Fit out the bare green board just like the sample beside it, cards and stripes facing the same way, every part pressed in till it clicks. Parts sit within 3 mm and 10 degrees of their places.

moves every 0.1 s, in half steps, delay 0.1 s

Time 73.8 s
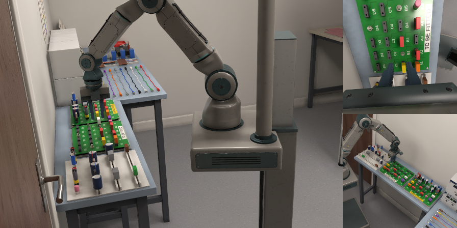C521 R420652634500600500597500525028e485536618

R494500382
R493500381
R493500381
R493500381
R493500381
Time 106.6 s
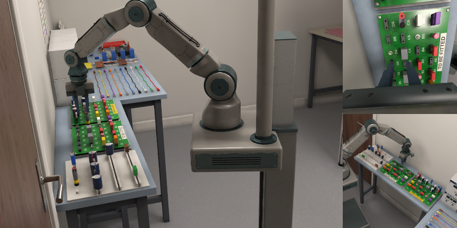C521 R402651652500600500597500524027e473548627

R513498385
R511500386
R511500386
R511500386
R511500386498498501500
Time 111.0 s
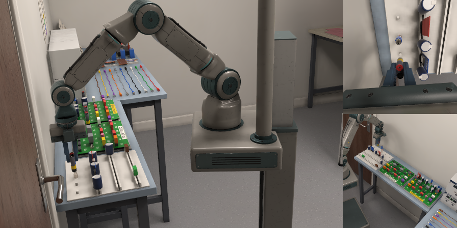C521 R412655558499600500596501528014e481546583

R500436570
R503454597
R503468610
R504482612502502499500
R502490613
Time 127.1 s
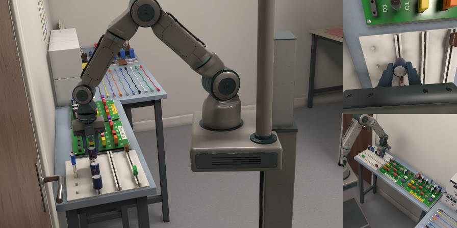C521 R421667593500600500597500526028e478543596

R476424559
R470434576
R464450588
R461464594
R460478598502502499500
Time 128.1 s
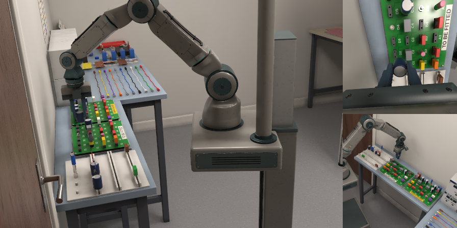C521 R403648637500600500597500525028e476543616

R460520598
R463528595
R465542585
R470550570
R481552546
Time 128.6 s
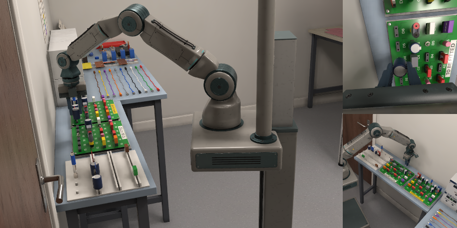C521 R393656660501600500597500525028e466556629

R492544521
R498528505
R500512500
hold
hold
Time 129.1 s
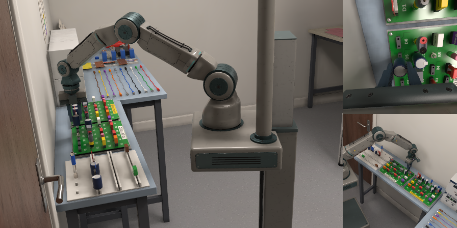C521 R391664665500600500597500525028e462563634

hold
R500508500500502500500
R500514500
R500518500
R500514500
R500514500
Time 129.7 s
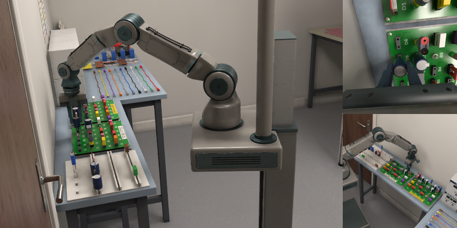C521 R391667665500600500597500524028e461565634

R500514500
R500516500
R500520500
R500524500
R500524500
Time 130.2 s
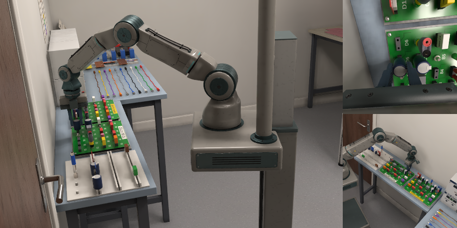C521 R391669665500600500597500524028e460566634

R500524500
R500516500
R500506500
R500498500
R500496500
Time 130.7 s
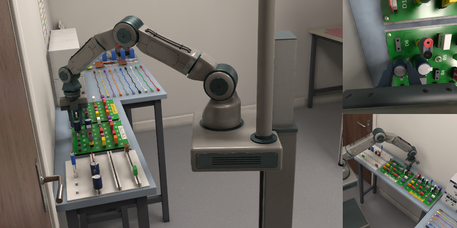C521 R391671665500600500597500524028e460567634

hold
hold
R500496500500502500512
hold
hold
hold
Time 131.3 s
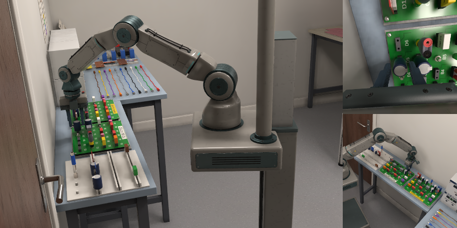C521 R391670665500600500597500523040e460566634

R500488500
R502468499
R507452486
R516450462
R523458433
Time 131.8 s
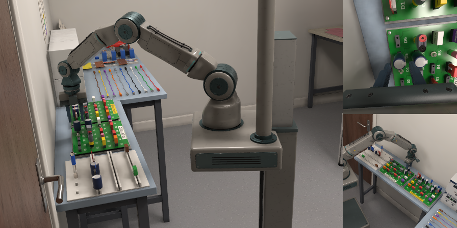C521 R392663663500600500597500523040e462563633

R531468412
R536478399500498500500
R538486393
R541492395
R539496395
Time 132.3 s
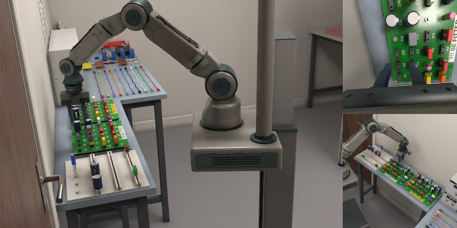C521 R400657639499600500597501524040e470550620

R539498395
R538500394
R541500395
R539500395
R539500395499498498500
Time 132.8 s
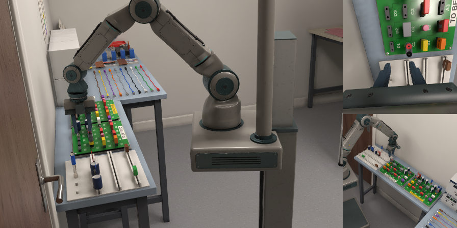C521 R411656612500600500597500524040e478542606

R538502394
R540504393
R541506395
R538510398
R536518403
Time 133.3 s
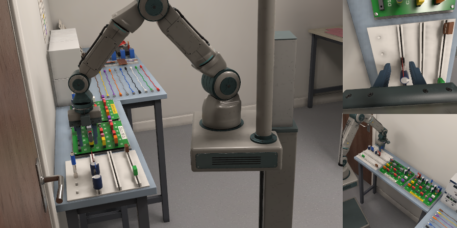C521 R421657585500600500597500525040e485539594

R529524422
R518532451
R509528476
R503516492
hold
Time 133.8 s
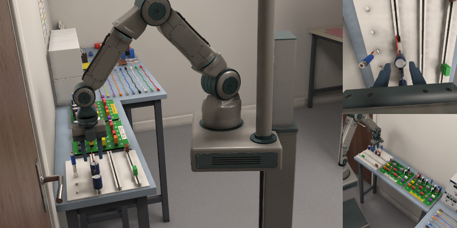C521 R427664570500600500597499525040e486541585

hold
hold
hold
R501512502
R501524502498498501500
R501534502
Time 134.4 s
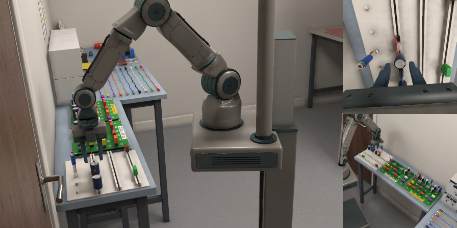C521 R427665570500600500597499525040e485541585

R500534500
R500530500
R500520500
hold
R500502500
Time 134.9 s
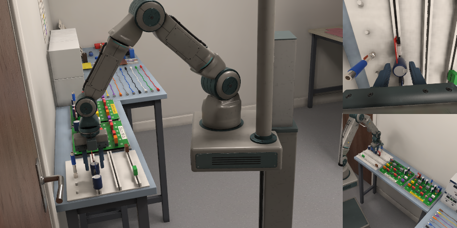C521 R427673570500600499597500526040e481545584

hold
hold
R500500500500500500460
hold
hold
hold
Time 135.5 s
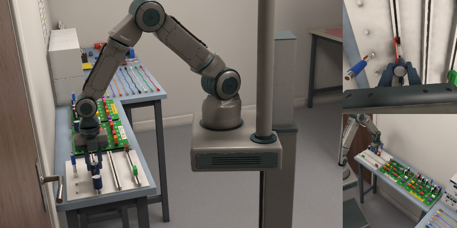C521 R427673570500600499597500526028e481545584

R500496500
R500480500
R501458502
R501432502e534466518
R500412500e545460522
R498416505e542464521
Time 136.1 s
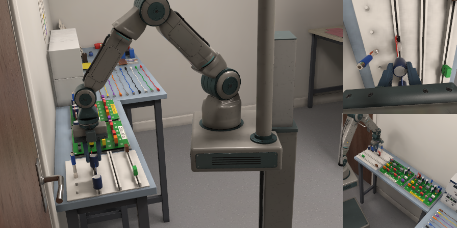C521 R427662570500600499597500526028e485541586

R496434515e530474518
R484460542502500499500e509486525
R470480570
R460492592
R457496602500502500500
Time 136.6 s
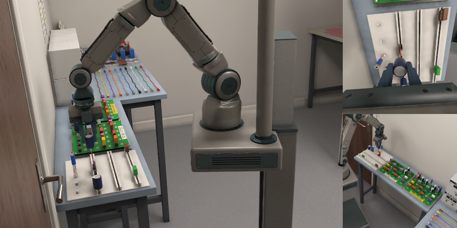C521 R423650581500600500597500526028e490535592

R458496604
R458498604
R458498604
R458502604
R457504602
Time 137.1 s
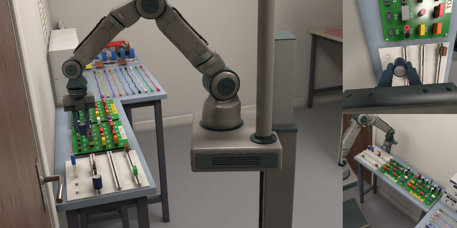C521 R411649607500600500597500525028e483538603

R457508602
R457516602501502502500
R459524601
R464536592
R467546580
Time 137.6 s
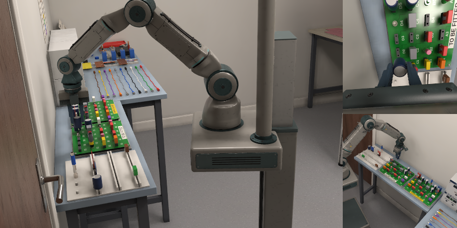C521 R400653633500600500597500524028e473546614

R479550551
R488546523
R498528505
R500512500
hold
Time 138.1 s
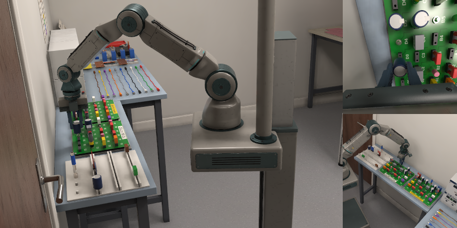C521 R396664643500600500597500524028e466555621

hold
hold
R502506499
R502514499
R502518499
R500516500
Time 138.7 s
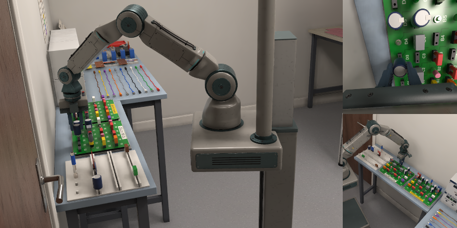C521 R397666642499600500597501524028e465555621

R501514502
R501514502
R500516500
R500520500
R500522500
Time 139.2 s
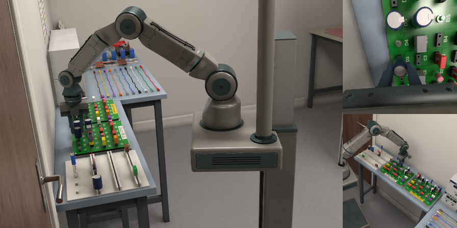C521 R397669643499600500597501524028e464557621

R500524500
hold
hold
R502506499
R502498499
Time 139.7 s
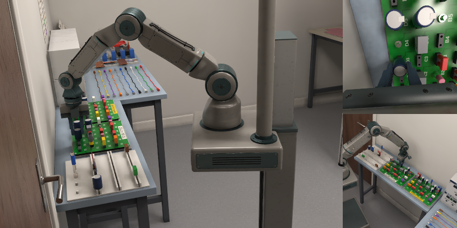C521 R397670643499600500597501525028e463558622

R502496499
hold
hold
R502496499499500498514
hold
R500496500
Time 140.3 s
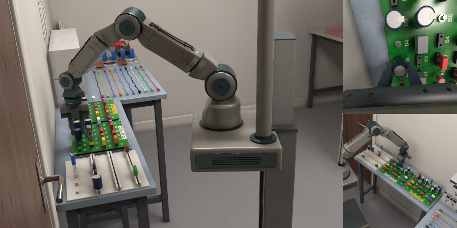C521 R397670643500600500597500525042e464558622

hold
R500488500
R500468500
R505452487
R514450461
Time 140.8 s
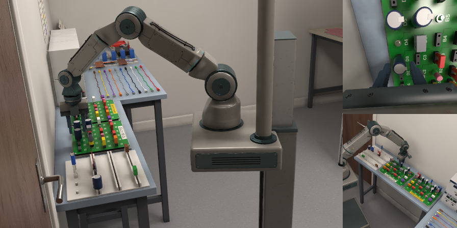C521 R397667642500600499597500525042e465556621

R525458432
R533468411
R539478400
R541486395
R538492394
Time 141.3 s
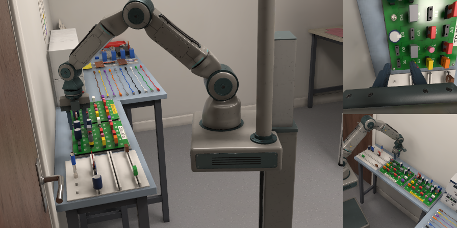C521 R403657625500600500597500525042e473546611

R538498394
R539500395
R541500395
R541498395
R540500393
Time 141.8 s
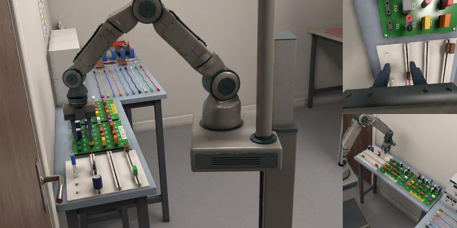C521 R414656598500600500597500524042e481541598

R538500394500498500500
R539502395
R539504395
R539508395
R537512396
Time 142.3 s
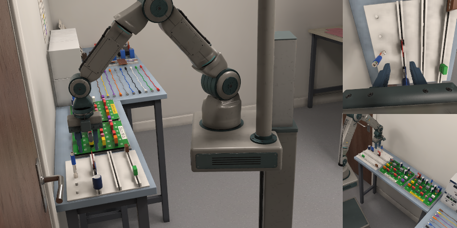C521 R424657570500600500597500525042e488539586

R537518401
R531524421
R519530450
R507528477
R501516493
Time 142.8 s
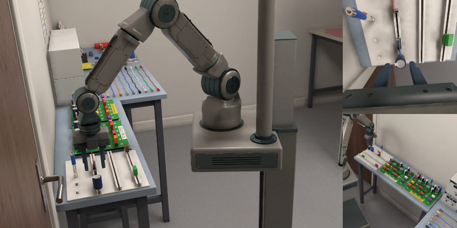C521 R433662548500600501597500525042e491542574

hold
hold
R501500502
hold
hold
R500512500
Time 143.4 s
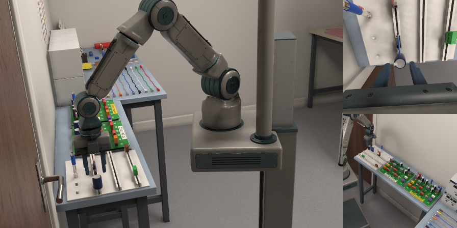C521 R433664548500600500597500525042e490543574

R501524502
R501534502
R500534500
R500530500
R498520501
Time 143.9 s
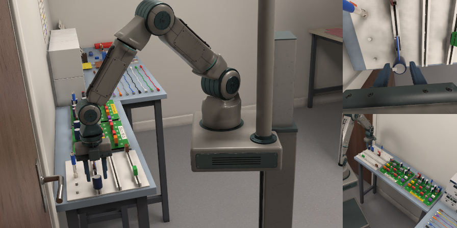C521 R433671548500600500597500525042e487546572

hold
R500502500
hold
hold
R500500500500500500460
R500500500500500500460
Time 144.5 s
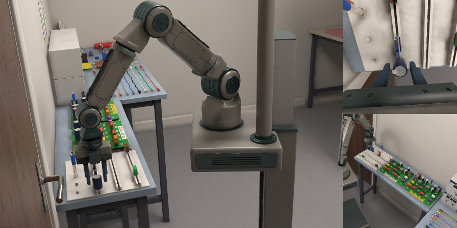C521 R433673548500600500597500525042e486548571

R500500500500500500460
hold
R501496502
R501480502
R500458500
R500428500
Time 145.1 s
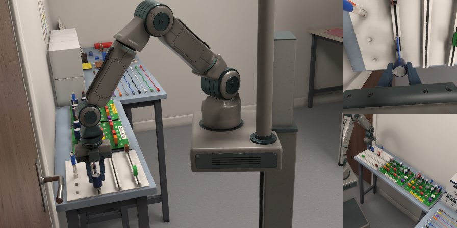C521 R433670548500600500597500525028e487547572

R501410502
R499414507
R495432518500492500500
R481456546500470500500
R470474575500446500500
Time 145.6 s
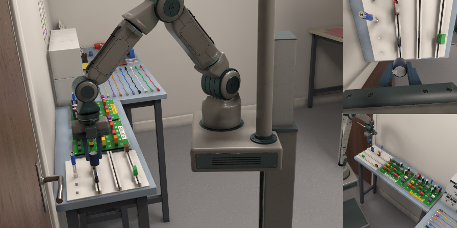C521 R432651550499600500595501530028e495538578

R463486595501420497500
R460492598502404499500
R461496596502396499500
R465496590500392500500
R467498584500392500500
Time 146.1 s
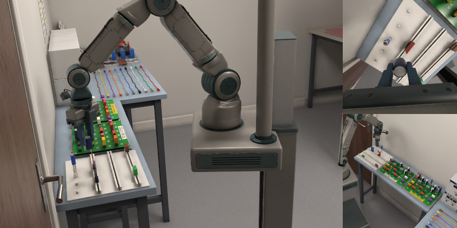C521 R422648574500600500547500588028e490535593

R468500582502392499500
R470500581502392499500
R469500579500390500500
R468500582501390502500
R468502582501392502500
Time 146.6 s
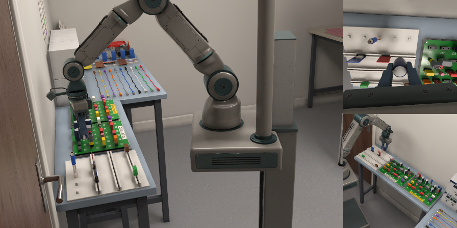C521 R414648595500600500453500588028e484537610

R467506584502392499500
R464508588502392499500
R463518595500396500500
R462528598500402500500
R466542591501418502500
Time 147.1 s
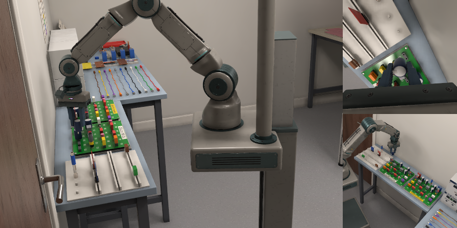C521 R405651618500600500401500513028e478543627

R470552576501438502500
R482554547501466502500
R490548522
R498530505
R500512500500500500500
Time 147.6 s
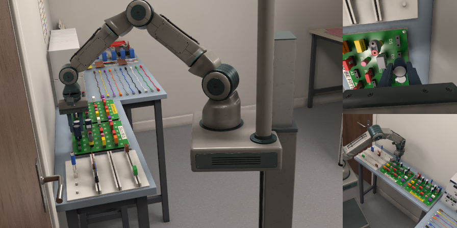C521 R399663631499600500403500476028e472553640

hold
hold
hold
R502506499
R503514497
R503518497500498500500
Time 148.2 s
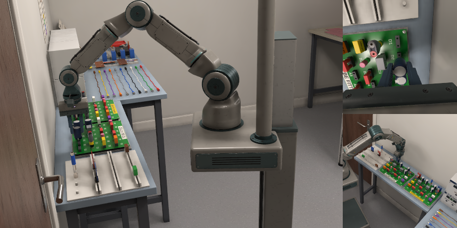C521 R399664631500600500403500476028e471554640

R502516499
R501514502e495510509
R498514501
R498516501
R500520500
